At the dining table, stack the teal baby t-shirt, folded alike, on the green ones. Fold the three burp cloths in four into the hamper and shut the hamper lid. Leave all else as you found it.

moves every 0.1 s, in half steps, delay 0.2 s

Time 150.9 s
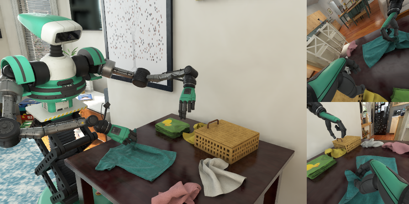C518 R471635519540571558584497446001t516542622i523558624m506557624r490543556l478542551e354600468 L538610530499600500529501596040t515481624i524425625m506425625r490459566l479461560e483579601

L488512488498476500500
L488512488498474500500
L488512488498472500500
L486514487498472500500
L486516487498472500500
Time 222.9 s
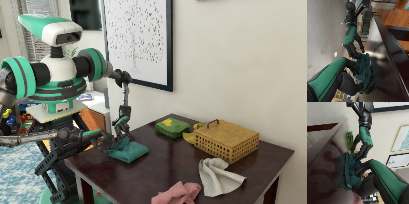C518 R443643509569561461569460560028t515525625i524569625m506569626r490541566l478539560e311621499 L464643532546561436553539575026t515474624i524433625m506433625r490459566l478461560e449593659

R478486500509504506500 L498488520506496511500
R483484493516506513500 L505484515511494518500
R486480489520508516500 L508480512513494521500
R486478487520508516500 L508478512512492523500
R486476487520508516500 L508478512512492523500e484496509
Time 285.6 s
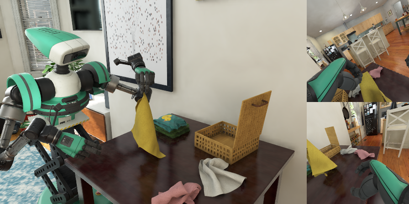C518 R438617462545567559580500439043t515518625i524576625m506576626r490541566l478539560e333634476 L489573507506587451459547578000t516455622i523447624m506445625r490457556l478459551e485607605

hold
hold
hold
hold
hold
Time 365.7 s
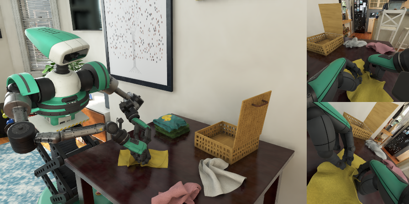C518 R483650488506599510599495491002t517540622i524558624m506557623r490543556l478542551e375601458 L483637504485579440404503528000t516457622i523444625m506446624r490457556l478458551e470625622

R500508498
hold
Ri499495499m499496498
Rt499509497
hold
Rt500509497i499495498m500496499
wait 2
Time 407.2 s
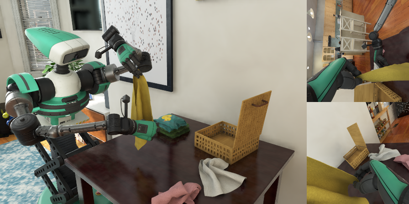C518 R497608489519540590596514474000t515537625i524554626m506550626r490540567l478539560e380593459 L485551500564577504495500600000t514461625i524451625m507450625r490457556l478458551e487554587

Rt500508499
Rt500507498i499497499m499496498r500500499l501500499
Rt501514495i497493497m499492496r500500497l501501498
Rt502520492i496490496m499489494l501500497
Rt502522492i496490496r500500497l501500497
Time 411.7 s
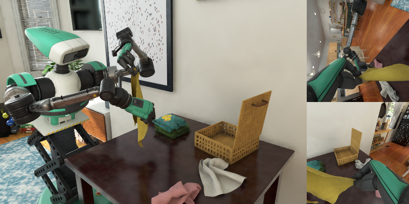C518 R492591470510585552599497485000t514540625i525547625m505547626r490543556l478542551e381571457 L480551510558573463554500584000t514461625i524451625m507450625r490457556l478458551e491565608

R503478482476490500500 L499524514500524498500
R503480482476490500500 L500524510498526498500
R503484484473492501500 L503524509498526500500
R504488487473492501500 L505528507500526500500
R506488489476490500500 L505532507500526500500
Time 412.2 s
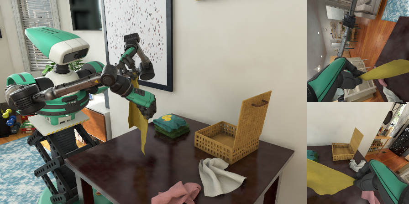C518 R493584464506595531600495495000t514540625i525548625m505547626r490543556l478542551e386564461 L480556513548572449572500569000t514461625i524451625m507450625r490457556l478458551e490572615

R506490489476488500500 L505538505500526500500e497516516
R506490487476490500500 L505542505500528500500
R508492489476490498500 L508548503500528500500
R508492491476490498500 L508550503500526500500
R506496491478490500500 L506550501500524500500
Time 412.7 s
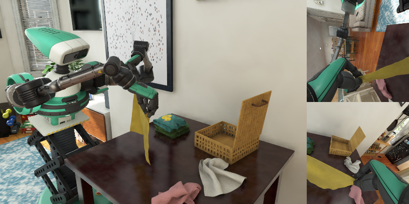C518 R495581459504600509600495505000t514540625i525548625m505547626r490543556l478542551e389559465 L481565514534571439587500548000t514461625i524451625m507450625r490457556l478458551e490578620

R505498493480492500500 L506546501500522500500
R505500495484494499500 L504540501500518500500
R505500495488494500500 L502530500500514500500
L500516502
hold
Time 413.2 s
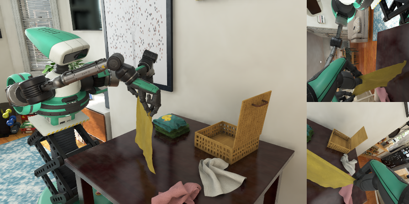C518 R497579457505599491599496514000t514541625i525548625m505547626r490543556l478542551e391557467 L482577514521571432595500530000t513461625i524452625m507450625r490457556l478458551e489584621

R498500498498500498500
hold
hold
hold
hold
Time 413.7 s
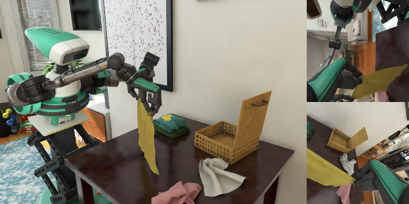C518 R497579457506599487598496517000t514541625i525548625m505547626r490543556l478542551e391557468 L482580513517570431597501525000t513461625i523452625m507450625r490457556l478458551e489586621

hold
hold
hold
R494510497502500502500e498490502 L498508502500500498500
R492518497504498503500e498496498 L494518501
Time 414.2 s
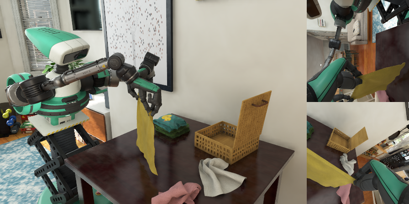C518 R497579457506599487598496517000t514541625i525548625m505547626r490543556l478542551e391557468 L482580513517571431597501525000t513461625i523452625m507450625r490457556l478458551e489586621

R491522496506496503500 L492526501
R487532494507496505500 L490532498
R483532493507496505500 L486534498502498500500
R481536495507496505500 L482536497
R478534496506496503500 L478534496e498498510
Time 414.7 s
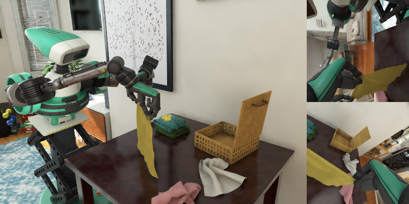C518 R495584456503599490598499519000t514541625i525548625m505547626r490543556l478542551e391558466 L481584513518570431597500525000t513461625i523452625m507450625r490457556l478458551e488587622

R475534493 L476534498
R473534493 L472534495500498500500
R471532493 L472532495
R469532492 L470530495502496500500
R469532492 L469530494
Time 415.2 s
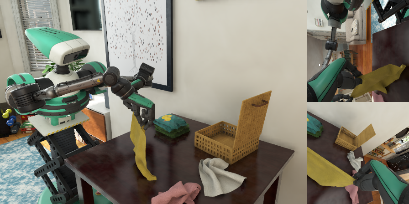C518 R490592455501600493598500522000t514541625i525548625m505547626r490543556l478542551e385563460 L475594511518571432597500526000t513461625i523452625m507450625r490457556l478458551e487588625

R467532490 L467530494
R467532490e465506481 L467530494500498500500
R469530490 L467530494
R469530492 L466528496500498500500
R467530492 L466528496500496500500
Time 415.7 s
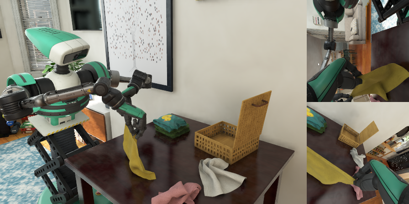C518 R481600453502600493598500522000t514541625i525548625m505547626r490543556l478542551e375567454 L467601509520571432596500528000t513461625i523452625m507450625r490457556l478458551e487590625

R467530490 L467528494
R467528490 L467528494500498500500
R467528490 L467528494500496500500
R467528490 L467526494
R467528490 L467526494
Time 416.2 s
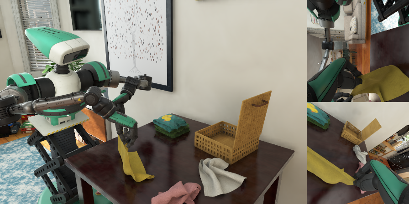C518 R474607451502600493598500522000t514541625i525548625m505547626r490543556l478542551e366571450 L460608507521571432596499529000t513461625i523452625m507450625r490457556l478458551e486593624

R467528490 L465526494502498500500
R467528492 L465526494502496500500
R469524492 L467524494
R471522493 L470520495500498502500
R477518492e480496496 L476516496
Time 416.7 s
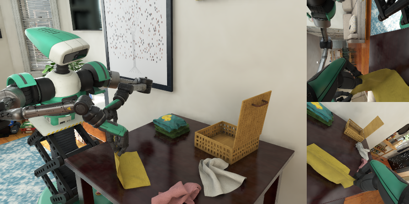C518 R465614449502600493598500522000t514541625i525548625m505547626r490543556l478542551e357574448 L451615505523571433595499532000t513461625i523452625m507450625r490457556l478458551e487596620

R483514495 L482512499500498500500
L488508500
R494504499
hold
L500500502
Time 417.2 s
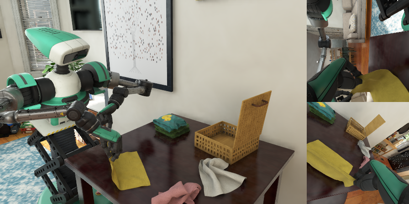C518 R459618447502600493598500522000t514541625i525548625m505547626r490543556l478542551e352575447 L445620503524571434594499533000t513461625i523452625m507450625r490457556l478458551e486599618

hold
R502502498 L502502502500498502500
R506504501500500502500 L504504503499492504500
R510508502499500504500 L508508503501488506500
R513512504499500506500 L512510502501484508500
R517514505499498506500 L514512502501480508500
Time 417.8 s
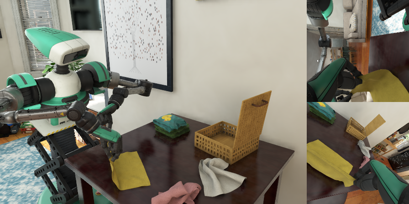C518 R460618447501600493598500522000t514541625i525548625m505547626r490543556l478542551e352575447 L445620503524571434594500534000t513461625i523452625m507450625r490457556l478458551e486599618

R521516506499498506500 L516514503502476511500
R523518506499500506500 L520516504502476513500
R523518506499500506500 L521516506500480510500
R523518506499500506500 L521516506500484510500
R526520505499500506500 L521516506500486510500
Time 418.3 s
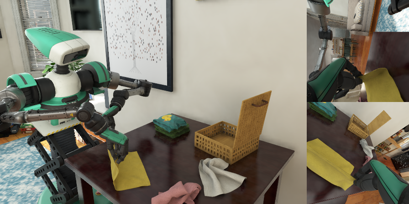C518 R465622449495600492597506523000t514541625i525548625m505547626r490543556l478542551e360575448 L450623504530574440585508552000t513461625i524452625m507450625r490457556l478458551e485600622

R528520505499500506500 L523518506501486508500
R525520507497500506500 L525520507501488508500
R525520507497500506500 L525520507500488510500
R526520505 L523520506500488510500e497488518
R526522505499500504500 L523520508501488508500
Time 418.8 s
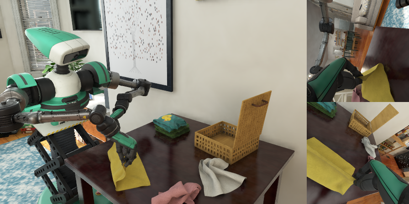C518 R471627451490599491597512523000t514541625i525548625m505548626r490543556l478542551e370577451 L456628506531577444577515562000t514461625i524452625m507450625r490457556l478458551e483600627

R523522506497500506500 L523520508501488508500
R523524506497498506500 L521522506500488510500
R524522504497498506500 L521522506499486508500
R522524504497500506500 L519524505499486508500
R520526504497500506500 L519524505498488510500
